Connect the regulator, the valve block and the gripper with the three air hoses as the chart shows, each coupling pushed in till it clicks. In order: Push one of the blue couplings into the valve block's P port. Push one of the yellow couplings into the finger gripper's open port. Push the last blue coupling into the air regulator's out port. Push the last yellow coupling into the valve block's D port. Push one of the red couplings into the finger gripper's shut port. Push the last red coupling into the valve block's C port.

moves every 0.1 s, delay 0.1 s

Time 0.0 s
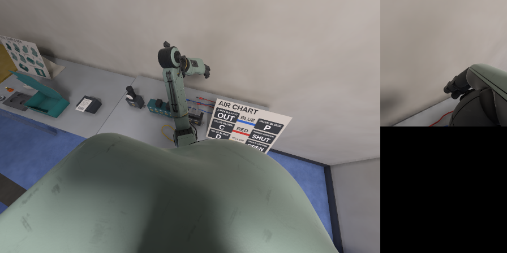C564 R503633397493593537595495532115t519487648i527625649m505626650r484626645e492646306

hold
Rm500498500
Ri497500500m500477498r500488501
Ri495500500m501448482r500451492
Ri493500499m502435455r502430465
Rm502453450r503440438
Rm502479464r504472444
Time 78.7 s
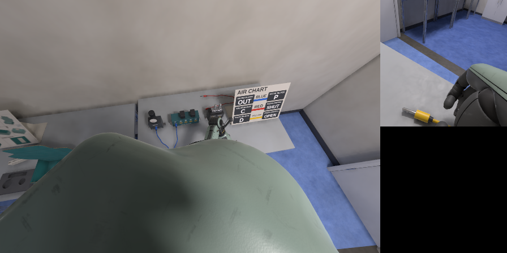C564 R574732329532593521540507408011t522535628i523578630m508552589r487548579e512665263

R514518504494498497500t500502499i500497499m500500499r500500499
R511519503497499498500t500498501i500502501m500500502r500499502
R508517503i500501501
R505513503t500499501r500500501
R502507501
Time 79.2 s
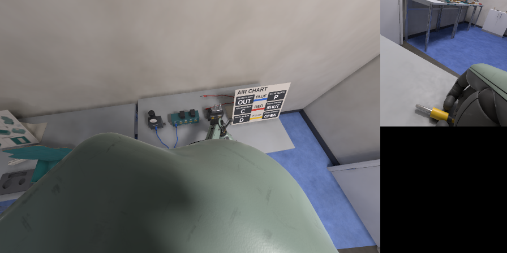C564 R579741331534593516541500409011t522535628i524578630m508552590r487548580e515663271

hold
Rt500501500i500499500
Rt500504500i500495500
hold
R500501500i501495500
Rt500502500i501495500
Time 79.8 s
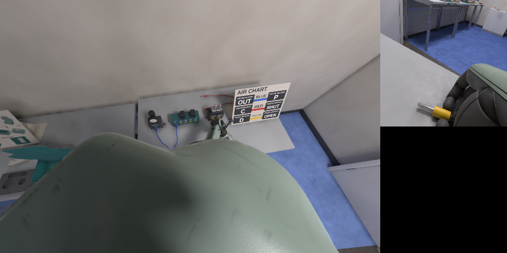C564 R580742331534593516541501409006t523538628i524574630m508552590r487548580e515663272

hold
Rt500497500i499500500
Rt500503498i500496497m500500498r500500498
Rt501510495i502490494m500499496r500500496
Rt502516493i503486492
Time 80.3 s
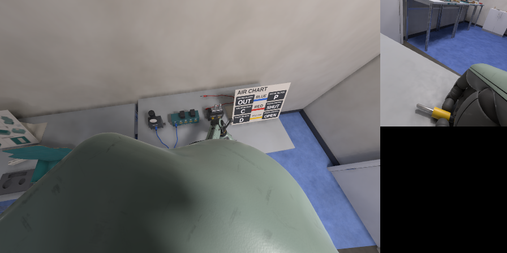C564 R580742331534593516541501409003t523539627i524570629m508552589r487548579e515663272

Rt501512495i502489495m500500496r500500496
Rt500509497i501492497m500500496r500500497
Rt500505499i500495499m500500496r500500497
Rm500500496r500501497
Rm500500496r500501497
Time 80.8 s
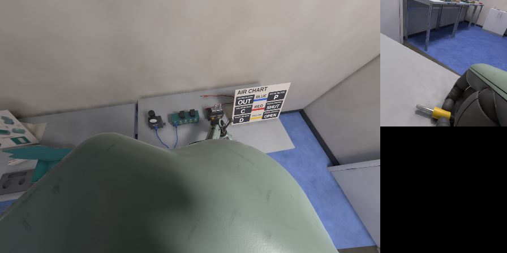C564 R580742331534593516541501409001t522540628i524569630m508552582r487549573e515663272

Rt501507497i501492496m500500496r500501497
Rt501509496i502491495m500500496r500501497
Rt501511495i502489494m500501497r500501497
Rt502513494i503488493r500501498
R500497500t502515493i503486493m500502499r500501499
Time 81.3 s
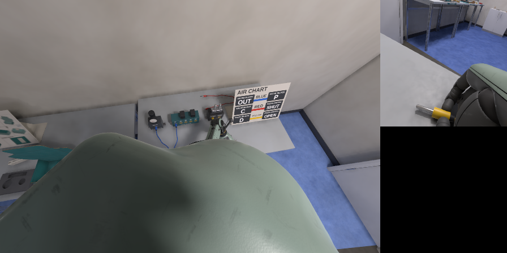C564 R580742331534593516541501409001t522540627i525569630m508553577r487550568e515663272

R500493500t502513494i502488494r500501499
R500487500t501509496i499492496m500501499r500501499
R500482500t501505498i498495498
R500481500
R500483500t501507497i501494497
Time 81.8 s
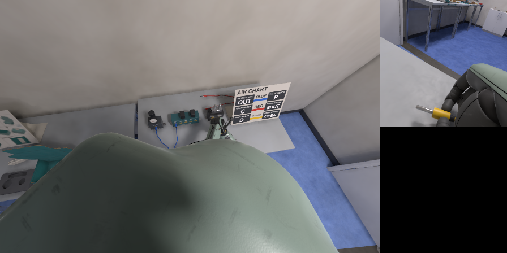C564 R580735331534593516542501409002t522540628i524569630m508554575r486552567e515663269

R500488500t501506497i501495497
R500493500
hold
hold
hold
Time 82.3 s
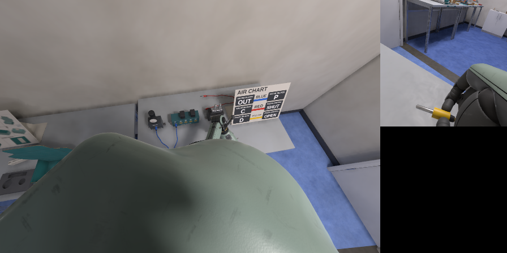C564 R579731330534593516541501409002t522540628i524569630m508554575r486552567e514664268

R498489501504496503500
R494478503508491507500
R487472506511488509500
R481469509512487509500t502508497i502493497
R476467513513485510500t502510496i502491496
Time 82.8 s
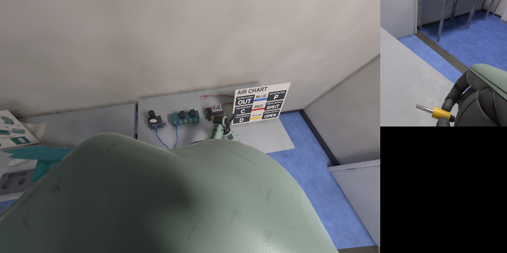C564 R575721334521592532553517417002t522540628i524569630m508554575r486552567e512665261

R469465517515482512500t502512495i502489494
R462467517515480513500t502513494i502487493
R454476515514478514500t502515493i502486492
R448488512512477514500
R444500510508477513500t503516492i502485492
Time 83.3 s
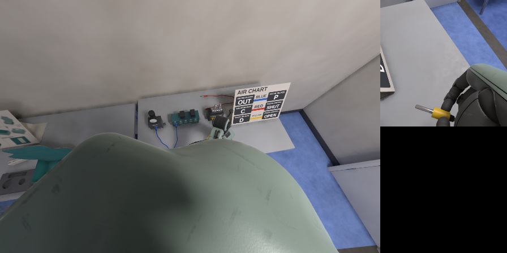C564 R552705343484582556570549448001t522541628i525568630m508554575r486552567e507666248

R443511509505477512500
R445521511503477511500
R451532512501476509500
R460542515499477508500
R469545517499479506500
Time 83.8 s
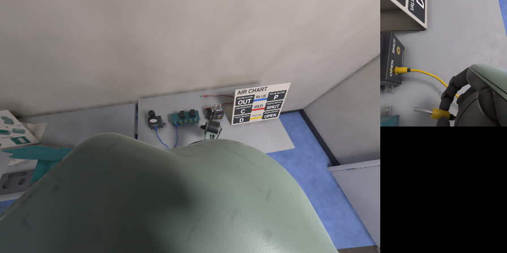C564 R520717349444571542574566486001t522540628i529568630m508554575r486552567e505666243

R477540517499482505500
R484531517499486504500
R491522515500489502500
R496513511500493501500
Rt504517492
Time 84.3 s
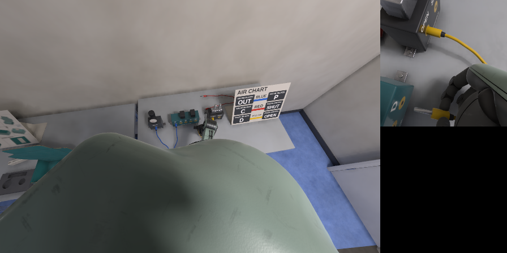C564 R511732357431568526571570504001t522541628i529568630m508554575r486552567e508666253

R500501501t505516493i499487493
Rt504512495i498490496
Rt504508496i497493497
hold
Rt503508496i499493496
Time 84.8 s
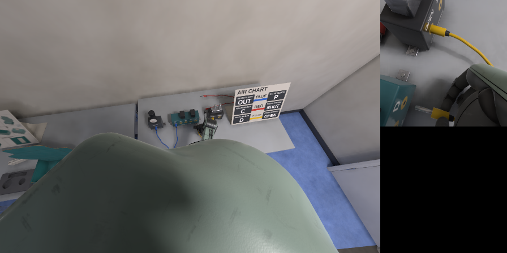C564 R511732357431568526571570504002t524540628i525569631m508554575r486552567e508666254

hold
hold
hold
hold
hold
R499500507503497500500
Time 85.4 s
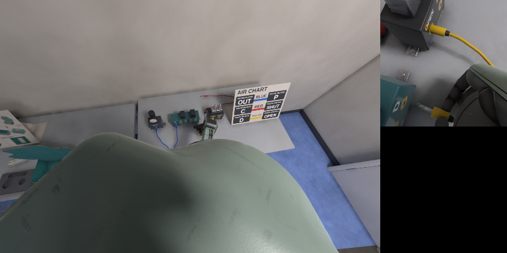C564 R511732357431568526571570504002t525540628i524569631m508554575r486552567e508666254

R498501513505495501500
R497500515503496501500
R498500513t501511495i502491495
R499500508t501510496i502492496
Rt501508497i501493497
